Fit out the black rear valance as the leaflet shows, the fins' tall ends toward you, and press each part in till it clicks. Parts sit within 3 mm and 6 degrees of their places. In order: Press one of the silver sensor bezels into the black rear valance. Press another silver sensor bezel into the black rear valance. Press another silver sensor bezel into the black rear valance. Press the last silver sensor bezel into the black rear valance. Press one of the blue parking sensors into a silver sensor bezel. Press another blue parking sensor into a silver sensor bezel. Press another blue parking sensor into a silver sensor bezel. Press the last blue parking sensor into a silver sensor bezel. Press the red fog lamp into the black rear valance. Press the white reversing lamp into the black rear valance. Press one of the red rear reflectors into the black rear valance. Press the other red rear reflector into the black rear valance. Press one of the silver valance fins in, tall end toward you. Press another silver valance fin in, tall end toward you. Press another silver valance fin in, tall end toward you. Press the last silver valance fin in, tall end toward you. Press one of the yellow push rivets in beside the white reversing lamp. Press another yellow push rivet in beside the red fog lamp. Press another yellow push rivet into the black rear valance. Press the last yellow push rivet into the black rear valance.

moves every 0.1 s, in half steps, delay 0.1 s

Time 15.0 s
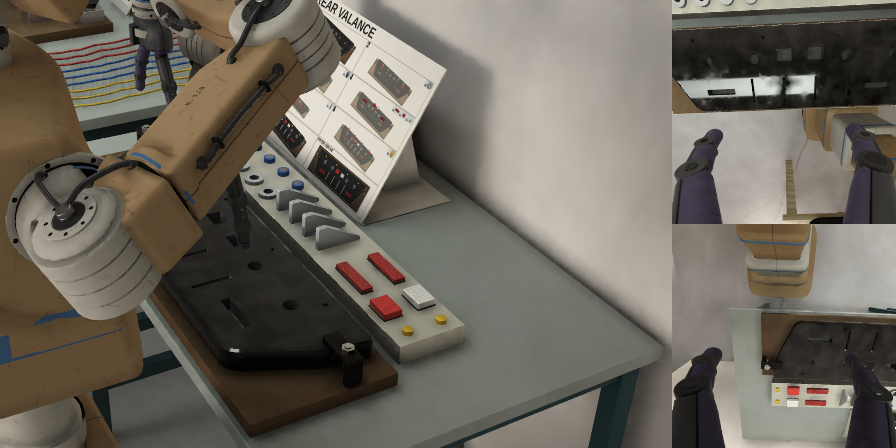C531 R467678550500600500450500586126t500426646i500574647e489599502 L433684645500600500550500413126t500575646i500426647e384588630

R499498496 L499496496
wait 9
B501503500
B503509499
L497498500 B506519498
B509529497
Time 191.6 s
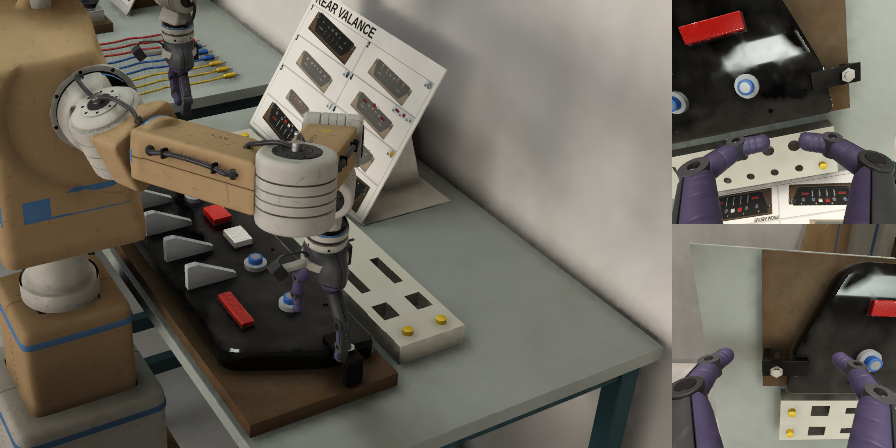C531 R502730558496600503449495586099t500441646i500557646e494643509 L433723718500600500466500594026t500522630i500479630e388632738

R541514532500496497500t500506500i500488498 L523520528
R541514532500496497500t500507500i500488494 L524522529
R541514532499496498500t500508500i500487488 L523522528
R542514534499496498500t500508499i500488486 L524522529
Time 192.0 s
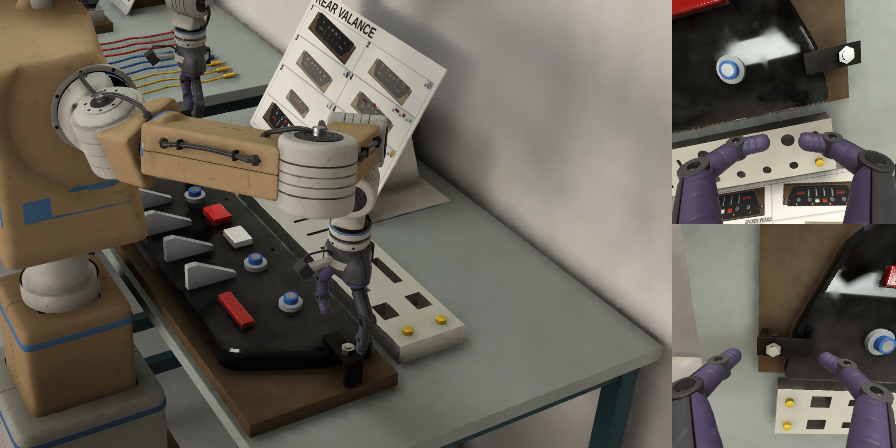C531 R510733564497600502446496584079t500448646i500543644e498643515 L437728724500600500466500594026t500522630i500479630e391635738

R541514532500496497500t500508496i500489490 L524520529
R541514532500496497500t500508492i500490495e520496550 L524522529
R541514532500496497500t500509490i500490499e518498549 L523520528
R542512534500494497500t500512488i500495500 L521522529
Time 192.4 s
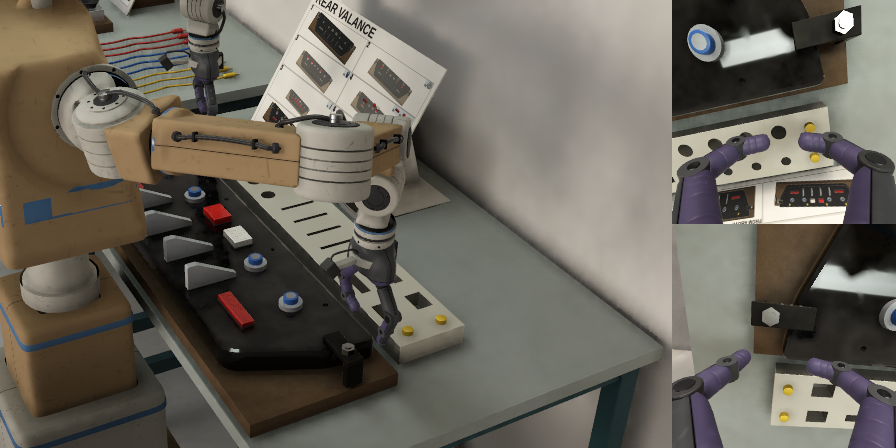C531 R519737571497600502444497583053t500459642i500528631e503643525 L443733730500600500466500594026t500522630i500479630e395638737

R539514533t500510492i500496500 L524520529
R541514532499496498500t500508496 L524522529
R541514532499496496500t500505499 L523520528
R541514532499496496500t500505500 L523520528
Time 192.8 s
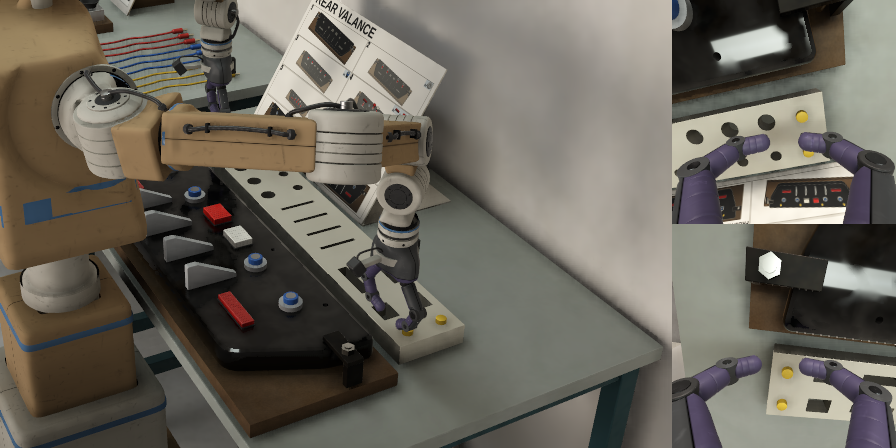C531 R528740578497600501441497581034t500472631i500522631e506645536 L448738736500600500466500594026t500522630i500479630e400642735

R540514530500496497500t500505500 L523520528
R540514530499496498500t500506498i500496498 L523522528
R541514532499496498500t500502500i500500501 L522520526
R541514532499496498500t500501499i500495498 L521520525
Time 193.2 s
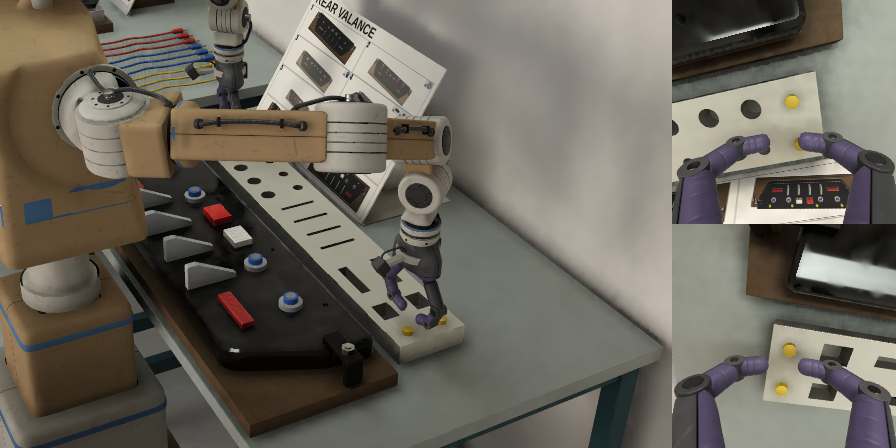C531 R538744584498600501439499579026t500478630i500520630e507648547 L454743742500600500466500594026t500522630i500479630e406646732

R537514530500496497500t500499501i500502501 L518518521e533536473
R531514525 L516516518e533540473
R527510520500498497500 L511514514
R522510516 L508512511
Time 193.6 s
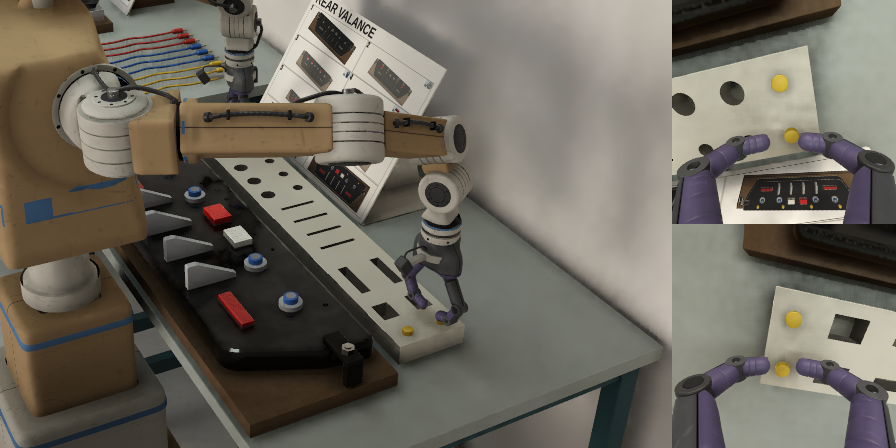C531 R546748591499600500437499577025t500479630i500520630e507652560 L458747747500600500466500594026t500522630i500479630e412653727

R514508512500498497500 L505508506
R508506507 L501504502
R501502502 L497502500
hold
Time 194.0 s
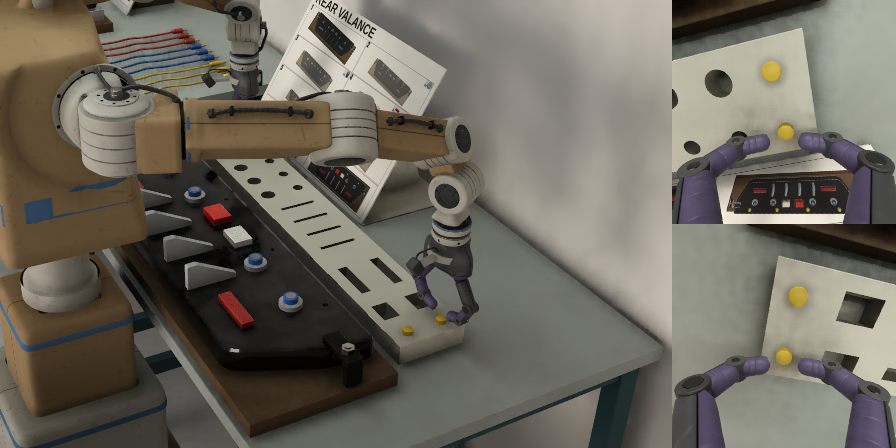C531 R550750594500600500436499576026t500478630i500521631e505657569 L460750749500600500466500594026t500522630i500479630e416657724

hold
hold
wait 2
R492496493 L494496495
L494496492
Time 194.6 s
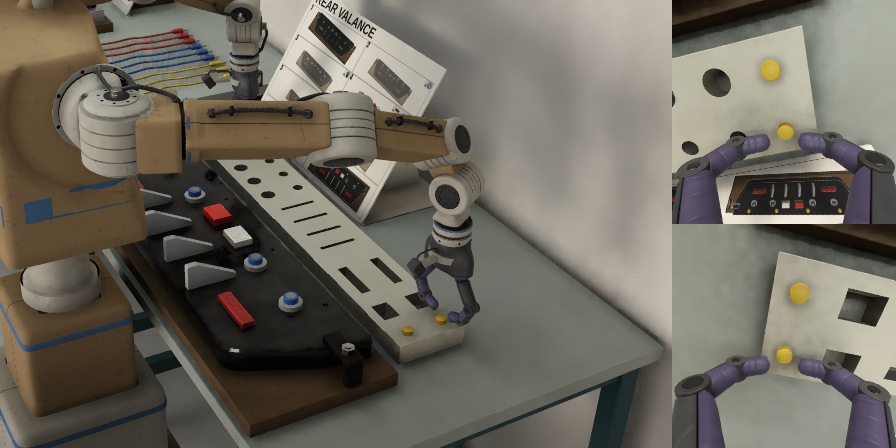C531 R550750594500600500436500577026t500478630i500521631e505657569 L460750750500600500466500594026t500522630i500479630e415656724

hold
L495496496
hold
hold
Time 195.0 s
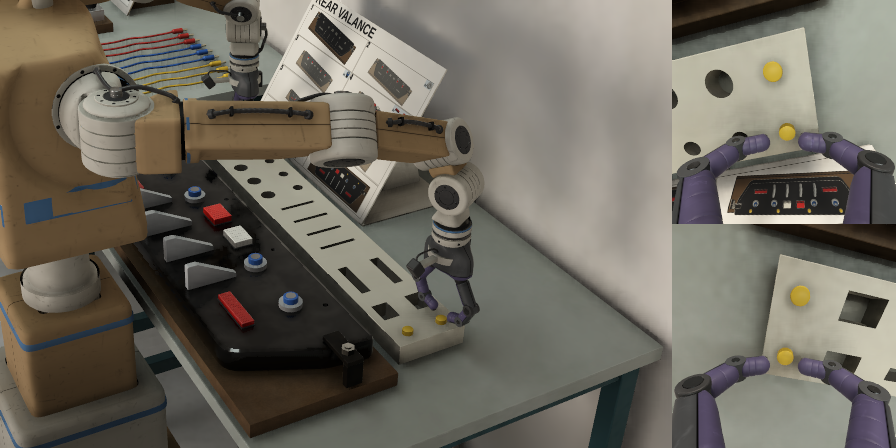C531 R550750594500600500436500577026t500478630i500521631e505657568 L460750749500600500466500594026t500522630i500479630e415656724

R493506498 L495504496
R492518499t500502500i500499500 L493518500t500498500i500501500
R492520499t500506500i500495500 L493522500t500494500i500505500
R494512499499500498500 L494514499500500500500
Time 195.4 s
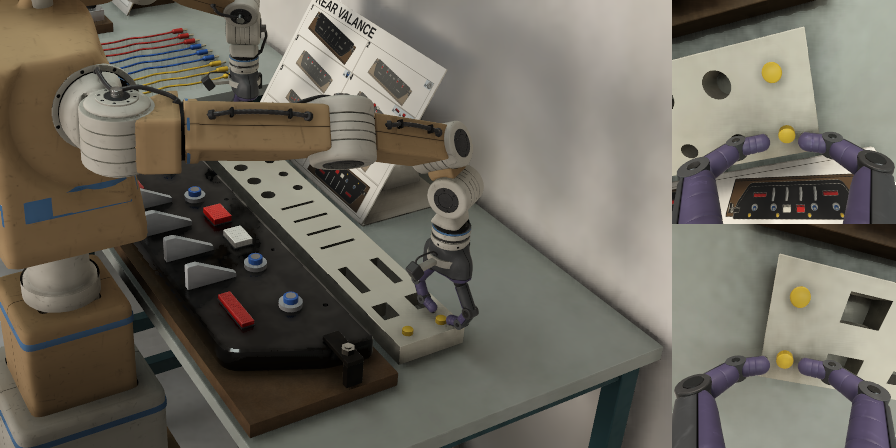C531 R550752594500600500436500577026t500479630i500521631e505658569 L460752749500600500466500594026t500521630i500479630e416658723

R496504498i500495500 L496504498i500505500
Rt500502500i500495500 Lt500498500i500505500
Rt500502500i500495500 L495500496t500498500i500505500
Rt500498499i500499499 Lt500502500i500501500
